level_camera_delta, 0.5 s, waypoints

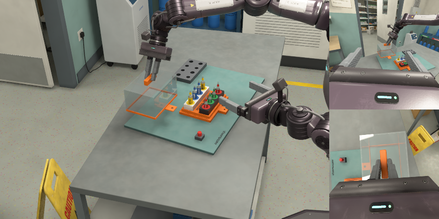R -97 892 1440, -25 85 -46, -88 0 48, 16. L 171 712 1044, -63 7 78, 78 3 63, 110. Base. Camera 1087, -3 59 81, 100 5 0

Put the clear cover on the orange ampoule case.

R586447523500500498495 L501500501500500500500 B500500500
